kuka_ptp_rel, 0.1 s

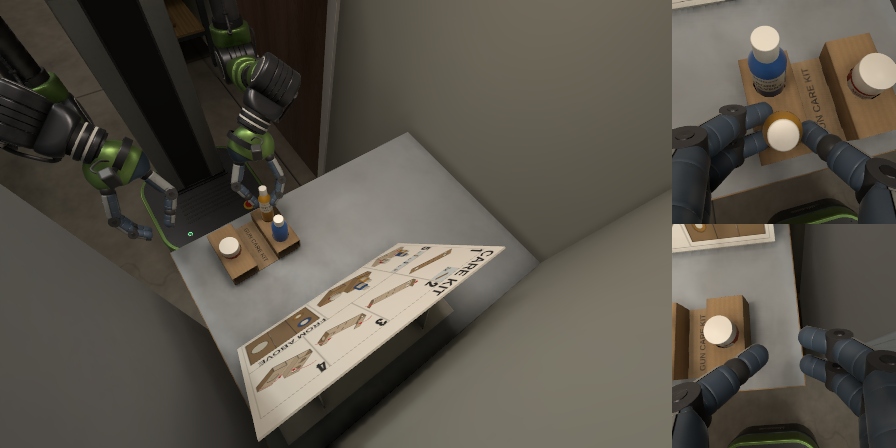R joints -2 5 132 39 -98 99, 545 -138 162, 59 0 -81, 0 -100 0, 22, tips 0 -20 146, 12 19 146, -12 19 146. L joints -8 4 120 45 -93 81, 556 62 98, 58 -17 -79, -31 -95 -2, 19, tips 0 19 145, 12 -17 147, -12 -18 146. Torso joints 545. Base. Camera 922 -67 687, -35 33 -88, 57 82 9

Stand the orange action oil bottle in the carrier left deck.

R: GRIP(22.1)
L: PTP_REL {A1 -0.11, A2 1.15, A3 -0.87, A4 -0.20, A5 -1.49, A6 1.34}
L: GRIP(4.3)
